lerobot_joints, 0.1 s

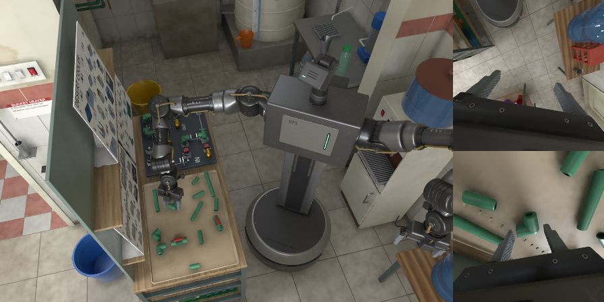R joints 73 74 -106 101 -47 -15 110, 432 -515 35, 21 1 -98, -4 100 0, 60. L joints -20 133 23 115 -68 34 138, 419 446 399, 0 0 -100, 0 100 0, 110. Torso joints 819. Camera 1038 70 1549, -53 -25 -81, -38 92 -3
{"right_j1.pos": 72.9, "right_j2.pos": 73.8, "right_j3.pos": -105.8, "right_j4.pos": 101.5, "right_j5.pos": -47.3, "right_j6.pos": -15.1, "right_j7.pos": 110.2, "right_grip.pos": 55, "left_j1.pos": -19.9, "left_j2.pos": 132.9, "left_j3.pos": 23.4, "left_j4.pos": 115.0, "left_j5.pos": -68.2, "left_j6.pos": 34.3, "left_j7.pos": 138.3, "left_grip.pos": 100, "t1.pos": 818.6}

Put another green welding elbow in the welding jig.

{"right_j1.pos": 71.8, "right_j2.pos": 73.3, "right_j3.pos": -105.9, "right_j4.pos": 100.6, "right_j5.pos": -46.0, "right_j6.pos": -15.2, "right_j7.pos": 109.7, "right_grip.pos": 55, "left_j1.pos": -20.0, "left_j2.pos": 132.9, "left_j3.pos": 23.4, "left_j4.pos": 115.0, "left_j5.pos": -68.2, "left_j6.pos": 34.3, "left_j7.pos": 138.3, "left_grip.pos": 100, "t1.pos": 818.7}
